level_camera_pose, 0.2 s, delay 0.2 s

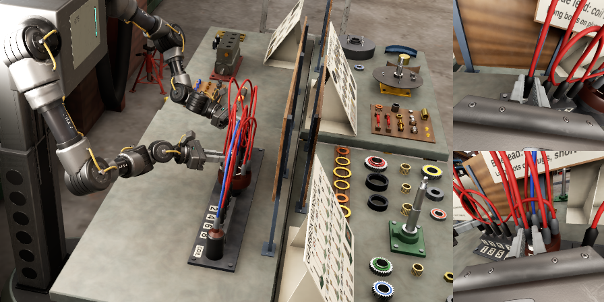R 61 1072 1607, 95 20 24, 25 0 -97, 15. L 150 1091 1843, 88 19 -43, -43 0 -90, 17. Base. Camera 1219, 4 55 84, 100 -7 0
R515768652595520524525500403015 L537773711588519457457500410017 B500500500

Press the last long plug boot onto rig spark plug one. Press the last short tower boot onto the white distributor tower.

R515771652595521524525500403000 L537776711588520457457500410000
